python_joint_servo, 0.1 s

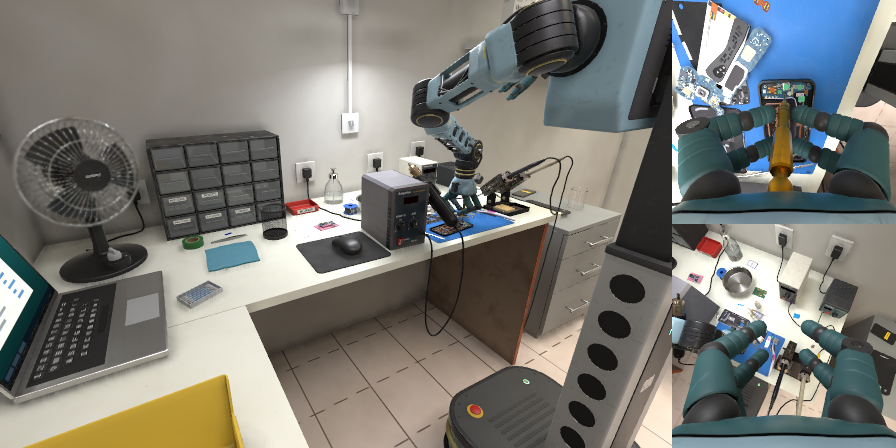R joints 74 80 -59 134 79 -68 121, 470 -222 1169, 58 27 -77, 42 -91 0, 35, tips 19 -26 131, 19 26 131, -19 26 131, -19 -26 131. L joints 67 7 -111 74 -108 62 -100, 416 -6 788, 0 0 -100, -100 -7 0, 13, tips 19 14 109, 19 -15 109, -19 -14 109, -19 14 109. Torso joints 785. Base. Camera -353 844 1214, 82 -41 -39, -46 -89 -2
right.servo_j([1.284, 1.399, -1.025, 2.334, 1.379, -1.183, 2.105])
right.gripper.move(0.035)
right.move_thumb(0.019, -0.026, 0.131)
right.move_index(0.019, 0.026, 0.131)
right.move_middle(-0.019, 0.026, 0.131)
right.move_ring(-0.019, -0.026, 0.131)
left.servo_j([1.176, 0.125, -1.935, 1.289, -1.876, 1.085, -1.753])
left.gripper.move(0.013)
left.move_thumb(0.019, 0.014, 0.109)
left.move_index(0.019, -0.015, 0.109)
left.move_middle(-0.019, -0.014, 0.109)
left.move_ring(-0.019, 0.014, 0.109)
torso.move(0.785)
base.move(0.000, 0.000, 0.000)

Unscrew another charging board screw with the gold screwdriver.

right.servo_j([1.284, 1.399, -1.025, 2.333, 1.380, -1.181, 2.104])
right.gripper.move(0.034)
right.move_thumb(0.019, -0.025, 0.131)
right.move_ring(-0.019, -0.027, 0.131)
left.servo_j([1.200, 0.081, -1.972, 1.213, -1.807, 1.054, -2.467])
left.move_index(0.019, -0.014, 0.109)
